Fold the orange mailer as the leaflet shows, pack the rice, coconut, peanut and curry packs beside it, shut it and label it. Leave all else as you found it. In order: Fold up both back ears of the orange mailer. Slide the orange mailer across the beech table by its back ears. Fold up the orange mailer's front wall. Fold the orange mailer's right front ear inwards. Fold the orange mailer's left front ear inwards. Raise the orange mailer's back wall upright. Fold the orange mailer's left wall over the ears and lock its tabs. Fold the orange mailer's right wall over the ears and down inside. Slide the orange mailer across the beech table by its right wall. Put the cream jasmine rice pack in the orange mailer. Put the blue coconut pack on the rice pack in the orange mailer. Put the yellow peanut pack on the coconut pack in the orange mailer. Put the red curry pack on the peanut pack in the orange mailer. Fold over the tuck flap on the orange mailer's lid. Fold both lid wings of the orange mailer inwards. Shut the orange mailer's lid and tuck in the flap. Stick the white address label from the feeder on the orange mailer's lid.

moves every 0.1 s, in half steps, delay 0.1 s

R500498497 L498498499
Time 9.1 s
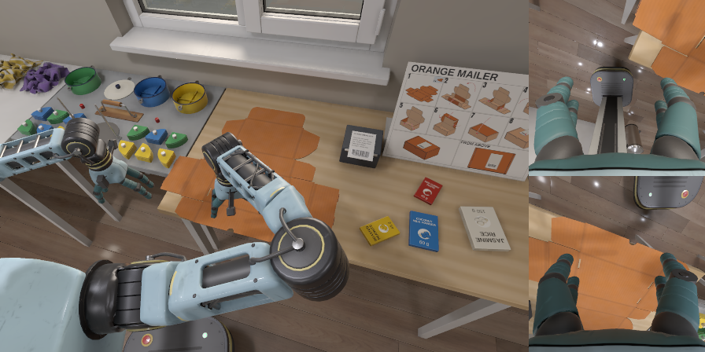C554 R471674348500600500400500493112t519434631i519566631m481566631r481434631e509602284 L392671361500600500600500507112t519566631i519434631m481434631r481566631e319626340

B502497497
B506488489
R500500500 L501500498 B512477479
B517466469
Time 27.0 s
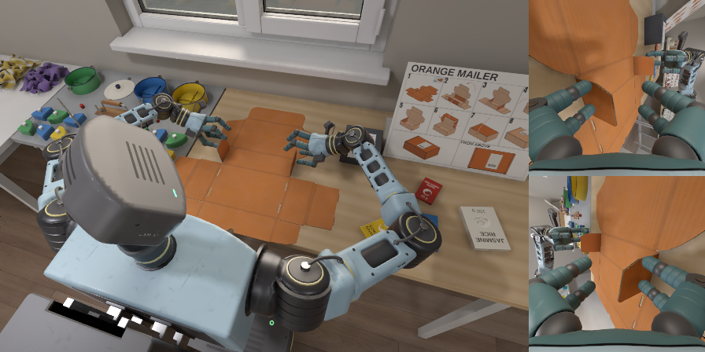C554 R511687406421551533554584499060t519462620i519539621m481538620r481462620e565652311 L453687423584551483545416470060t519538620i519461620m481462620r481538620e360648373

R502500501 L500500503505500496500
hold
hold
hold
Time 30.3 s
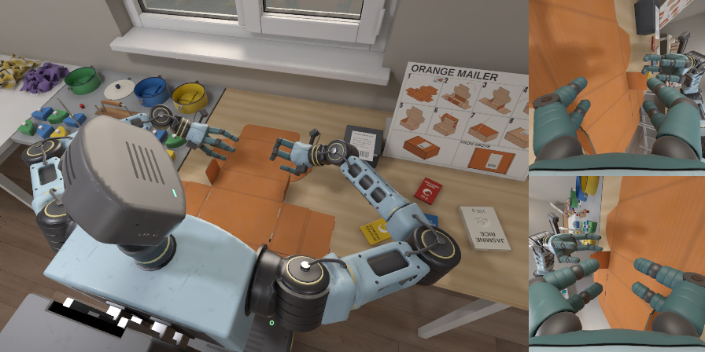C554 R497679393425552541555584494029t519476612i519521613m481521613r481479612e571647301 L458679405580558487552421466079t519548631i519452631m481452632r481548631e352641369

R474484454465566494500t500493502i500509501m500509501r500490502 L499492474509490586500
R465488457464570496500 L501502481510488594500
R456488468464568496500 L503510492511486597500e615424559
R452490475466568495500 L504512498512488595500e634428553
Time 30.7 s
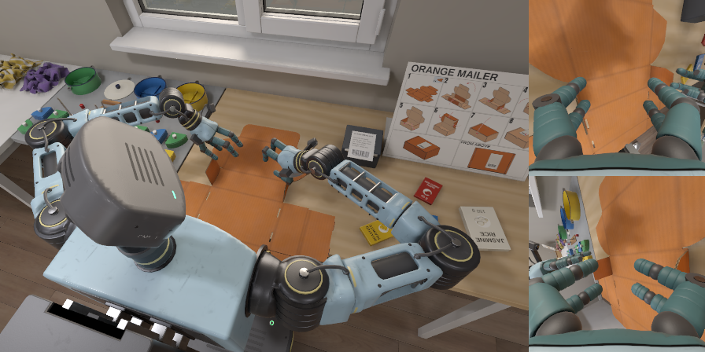C554 R492678386446565554548576457043t519470614i519529614m481529614r481471614e572640299 L458680402542591493585459467080t519548631i519452631m481452631r481548631e364630377

R452496475465570494500 L504512501512490583500e634442541
R451502469464574491500 L504508498510494564500
R455510460461580492500e445490609 L502504497506496539500
R455520450460582491500
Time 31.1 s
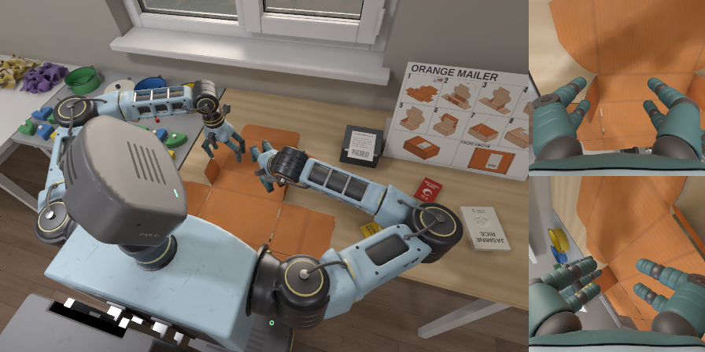C554 R485679382473578556526562426044t519470614i519530614m481530614r481470614e566639314 L458682402503600500596497470080t519548631i519452631m481452631r481548631e382622382

R457534434463576490500
R454546417467564491500
R455554403470554493500
R453560394475548494500
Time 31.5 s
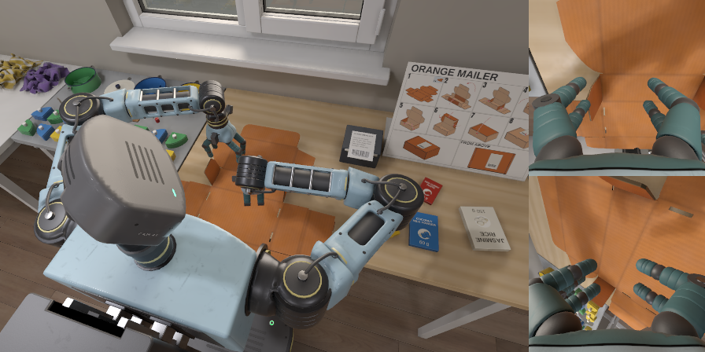C554 R478685369497589545494545411044t519470614i519530614m481530614r481470614e554640329 L457682402500600500596500471080t519548631i519452631m481452631r481548631e384621383

R455560395476542495500
R458556405478536496500e431532544
R470540429482526497500e449510532
R481526454490516497500e466496522
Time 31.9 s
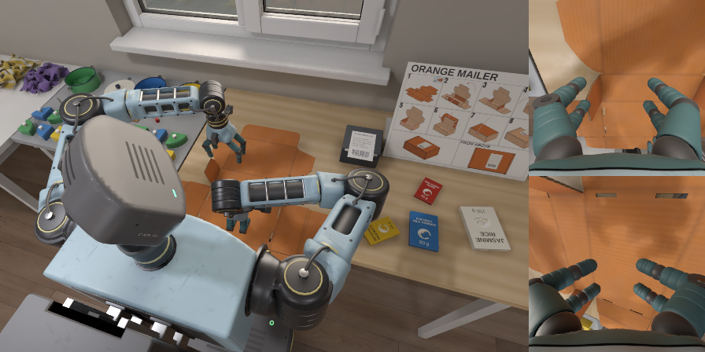C554 R471695353508594534475535410044t519470614i519530614m481530614r481470614e543646337 L458682402500600500596500471080t519548631i519452631m481452631r481548631e384621383

R492512477494508498500e485494511
hold
hold
hold
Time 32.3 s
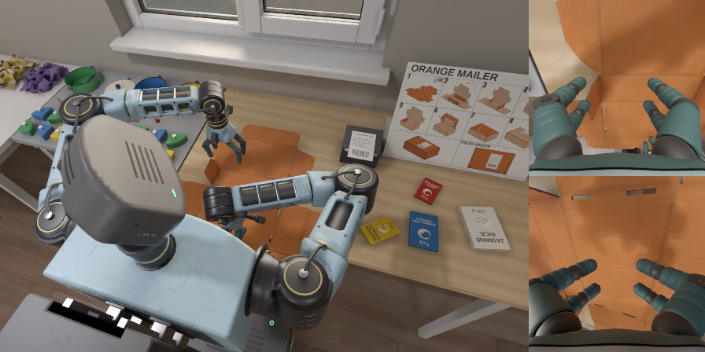C554 R470697350510594532472533410044t519470614i519530614m481530614r481470614e541645339 L458682402500600500596500471080t519548631i519452631m481452631r481548631e384621383

B499500500
B491500500
B476499499
B461499499
B452499499
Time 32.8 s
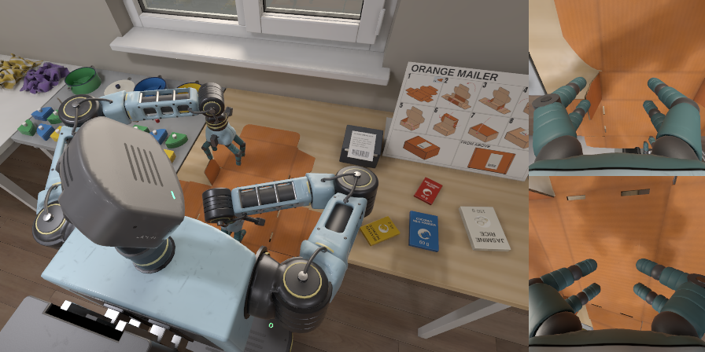C554 R469697345509595531472532410044t519470614i519530614m481530614r481470614e538645330 L456683397500600499596500470080t519548631i519452631m481452631r481548631e381621374

B449498499
B454498499
B465499499
B481500500
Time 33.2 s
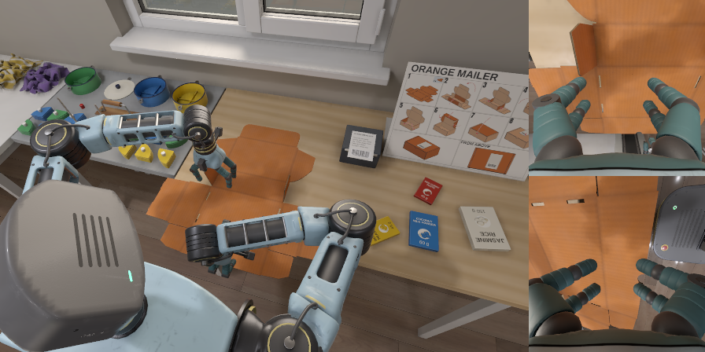C554 R463696323510594532472533410044t519470614i519530614m481530614r481470614e534645311 L451682375500600501595500470080t519548631i519452631m481452631r481548631e377621355

hold
hold
hold
hold
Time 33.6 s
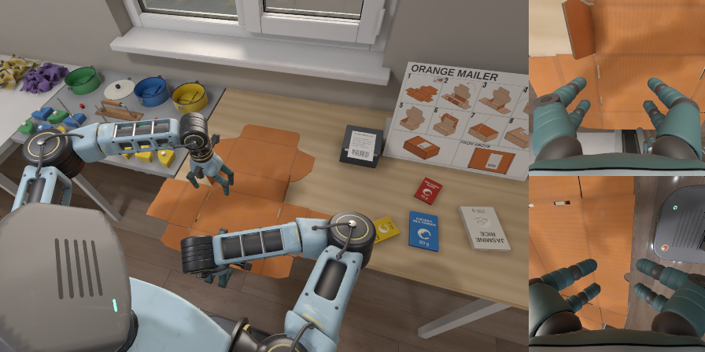C554 R463697322510595531472533410044t519470614i519530614m481530614r481470614e533645309 L450682374500600500595500470080t519548631i519452631m481452631r481548631e376621354

hold
hold
hold
hold
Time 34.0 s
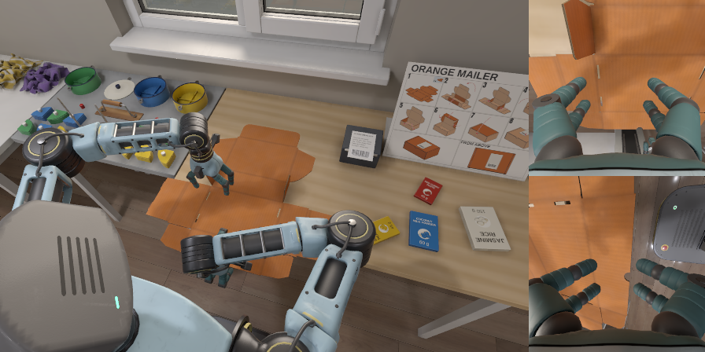C554 R463696321510594531472533410044t519470614i519530614m481530614r481470614e533645310 L450682373500600500595500470080t519548631i519452631m481452631r481548631e376621354

hold
hold
R501510498 L501530498
R504522498 L503564500
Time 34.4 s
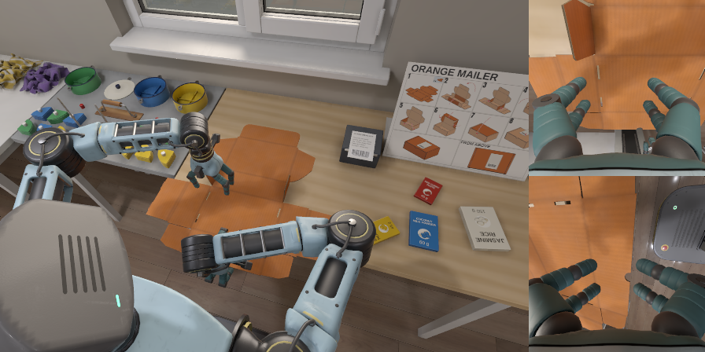C554 R463697321510594531472533410044t519470614i519530614m481530614r481470614e533645310 L450682373500600500595500470080t519548631i519452631m481452631r481548631e376622354

R506530499 L504590501
R504534498 L506592502
R503544500 L503576500
R502552501 L501554498
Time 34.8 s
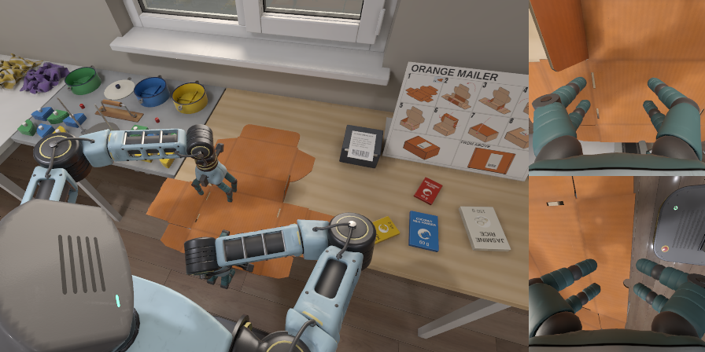C554 R463702322510595531472533410044t519470614i519530614m481530614r481470614e534648308 L451697374500600500595500470080t519548631i519452631m481452631r481548631e378628355

R505540511 L500538497
R507522520 L500528497
R510506527 L500518497
R510496530
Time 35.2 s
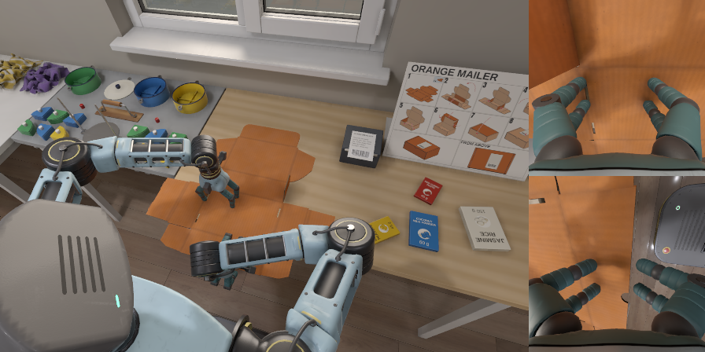C554 R464708323510595531472533410044t519470614i519530614m481530614r481470614e534650308 L451702374500600500595500470080t519548631i519452631m481452631r481548631e379630355

R508472526
R506444522
R507426528
R510424537 Lt500500501
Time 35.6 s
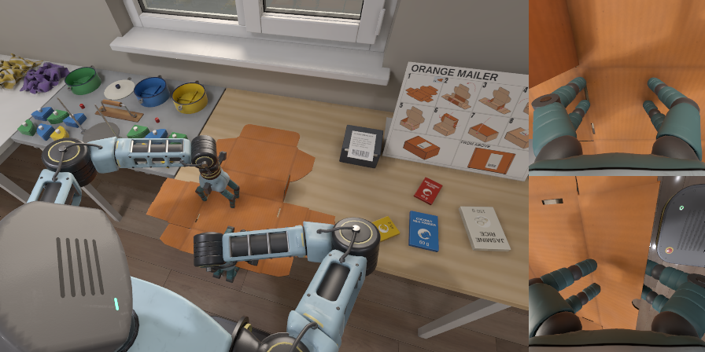C554 R466703328510594531472533410045t519470614i519531615m481531615r481470614e536646307 L451702374500600500596500470080t519548631i519451631m481452631r481548631e379631355

R515430551 Lr500501501
R518442563i500499499
R521456573 Li500501501
R524470579m500498499
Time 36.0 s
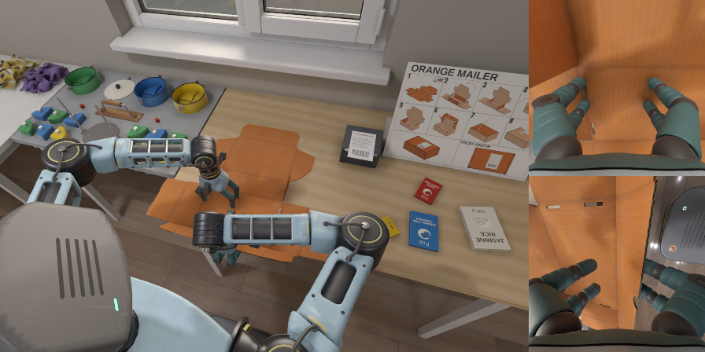C554 R468693335510594531472533410045t519470614i519531615m481531615r481470614e538642307 L451702374501600500596499471080t519548631i519452631m481452631r481548631e379631355

R524488582
R524502582i500498499 Lm500500501
R523518574m500498498
R520526561e496502502
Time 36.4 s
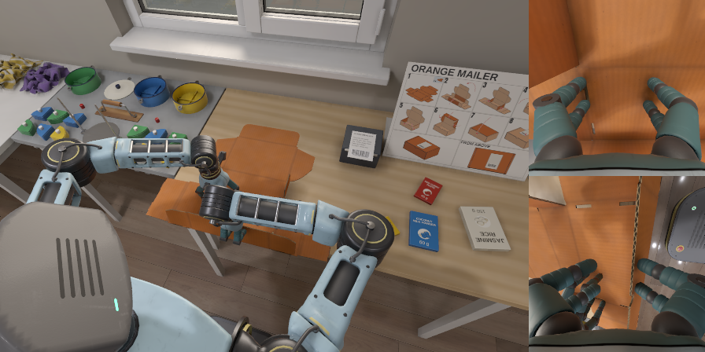C554 R472690348510595531472532410045t519470614i519531615m481531615r481470614e539639307 L451702374501600500596499471080t519548631i519452631m481452631r481548631e379631355

R512522541m500497498 Lt500499500i500501500
R505510516
R496490485i500500499
R488476459i500499500
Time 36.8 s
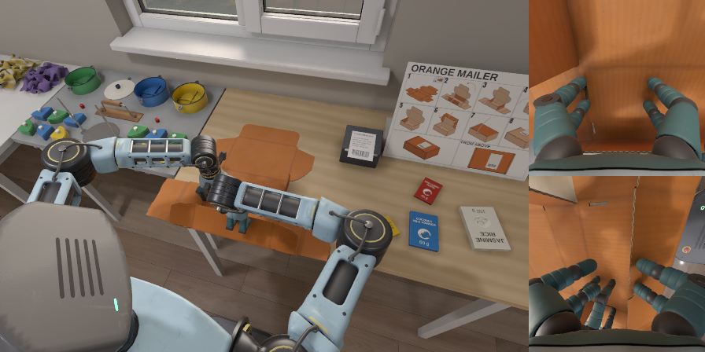C554 R474693355509595531472532410044t519470614i519530614m481530614r481470614e538640307 L451702374501600500596499471080t519548631i519452631m481452631r481548631e379630355

R480474436i500501500
R478480425 Lt500499500
R477492429m500501501
R482502440 Lt500499499
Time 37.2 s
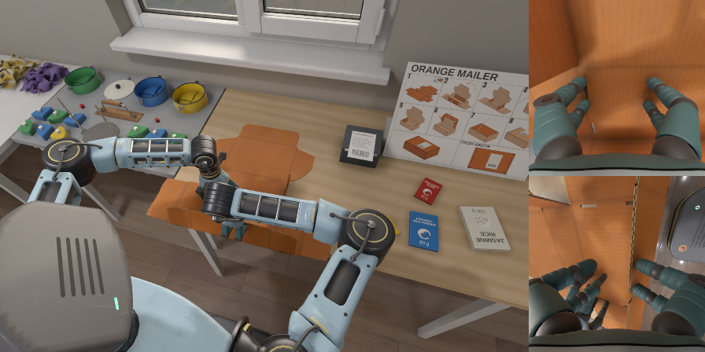C554 R472689347509594532472533410044t519470614i519530614m481528613r481470614e539639307 L451702374501600500596499471080t519548631i519452631m481452631r481548631e379630355

R484510451 Lr500501500
R489510460t500493505i500509507m500510508r500491507
R500490473494500501500t500485515i500518517m500520518r500482517 Lt500501500
R513466482490498503500t500485515m500517516
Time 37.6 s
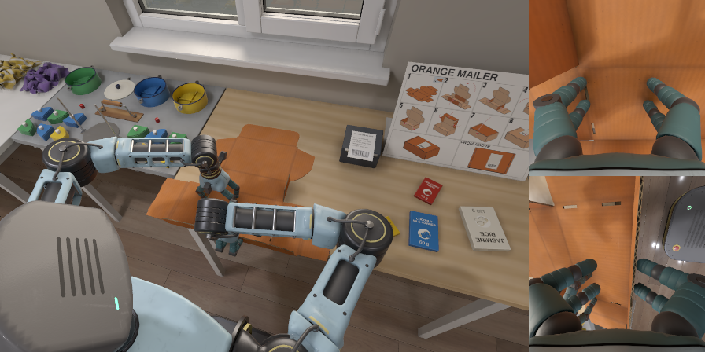C554 R469690338510594532472533410051t519466617i519534617m481534617r481466617e539640307 L451702374500600500596500471079t519547630i519452631m481452631r481548631e379630355

R532446494492488507500 Lt500501501
R550442499496472512500t500496504i500504504
R574454504504448518500 Li500500499
R590466506512428524500t500499501
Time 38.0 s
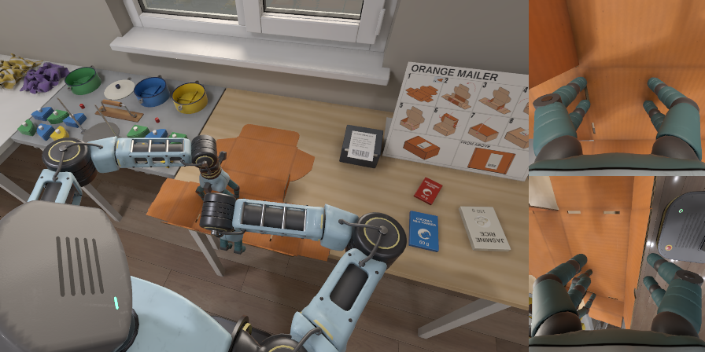C554 R473683336504596529477529407078t519453630i519548630m481548631r481452630e544637303 L451702374500600500596500471080t519548631i519452631m481452631r481548631e379630355

R601478504520416530500
R600488499528412530500
R595502482538414530500 Li500500501
R586514466548418530500
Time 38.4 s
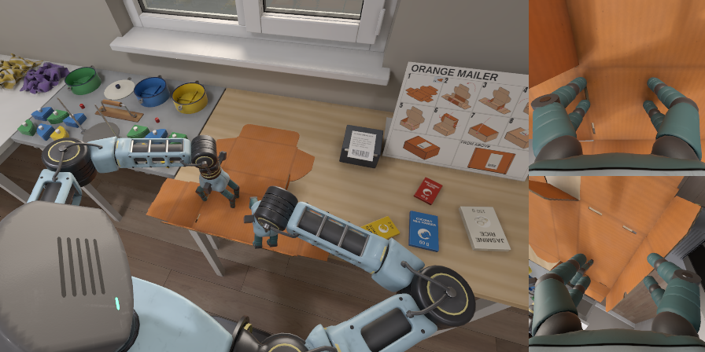C554 R488679337475591532514536408080t519452631i519548631m481548631r481452631e563638275 L451702374501600500596500471079t519548631i519452630m481452631r481548631e379630355

R582524456555422530500
R578528451558424530500 Lm500501500
R566530444556428528500
R547532435553434526500
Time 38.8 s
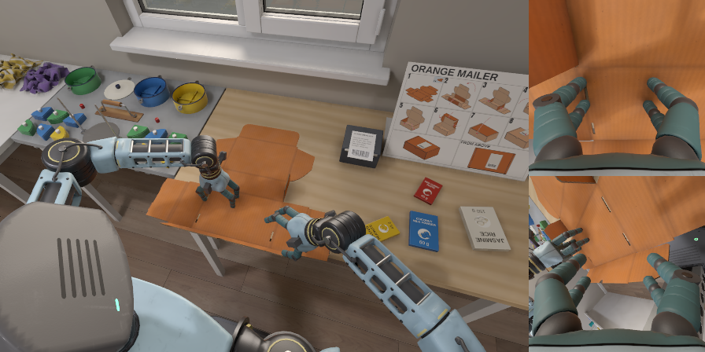C554 R503682329439571535546568442080t519452631i519548631m481548631r481452631e566632238 L451702374501600500596500471080t519548631i519452631m481452631r481548631e379630355

R519534423545442523500
R495534415537452520500 Lt499501500r500502501
R486526431527466514500 Lm500501501
R486516455516478509500
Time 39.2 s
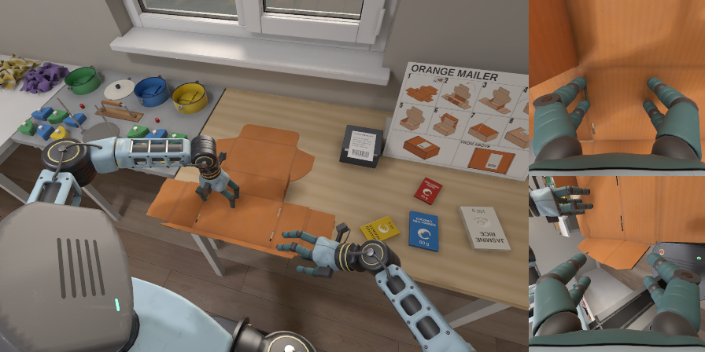C554 R506687316421554529549584478080t519452631i519548631m481548631r481452631e564629230 L451702374501600500596499471080t519548631i519452631m481452631r481548631e378631355

R489506477
Lt501500500r500502500
R495500496 Li500500499
hold
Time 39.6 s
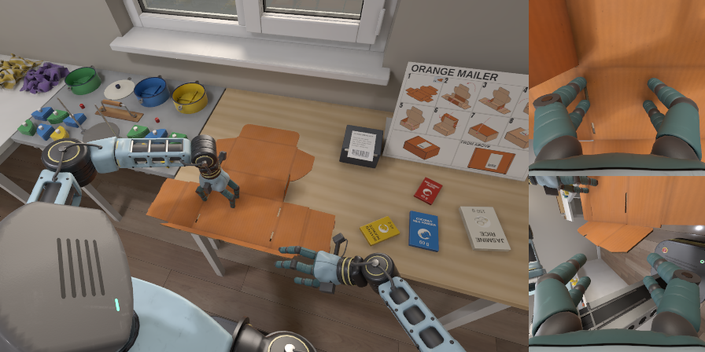C554 R505688312417550526548587486080t519452631i519548631m481548631r481452631e564629229 L451702374501600500596499471080t518548631i519452631m481452631r481548631e379631355

hold
Lt500499500
Lm500502501
R499500502 Li500500501
R498500503
hold
Lr500503500
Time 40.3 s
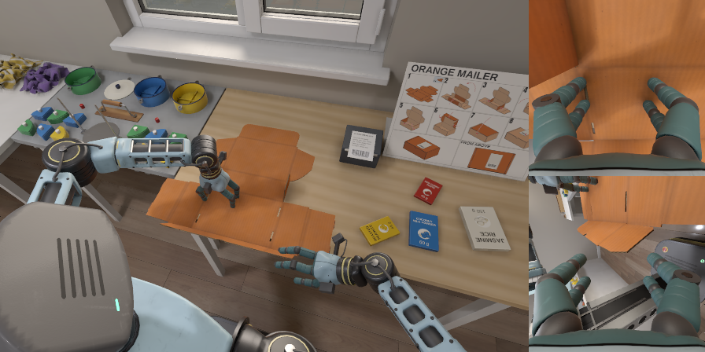C554 R505689312417550526548587486080t519452631i519548631m481548631r481452631e564629230 L451702374500600500596499471080t519548631i519452631m481451631r481548631e379631355

R497500500
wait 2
R469506509500498500500 Lm500502500
R443512520
R446512537
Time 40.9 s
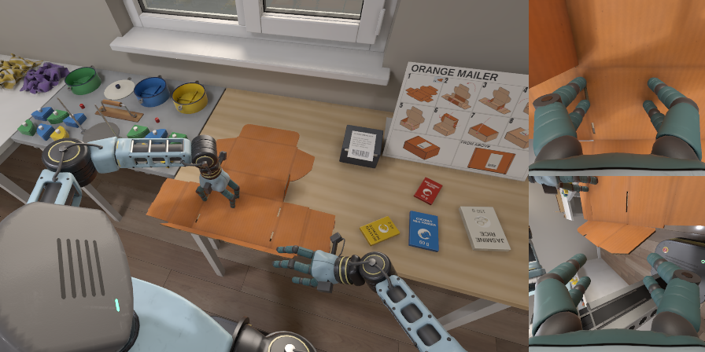C554 R501690313417550525548587486080t519452631i519548631m481548631r481452631e565631233 L451702374501600500596499471080t519548631i519452631m481452631r481548631e379631355

R470506552
R496498564500500500500 Lr500503500
R505492568 Lt500498500m500502501
R503486571 Li500500499
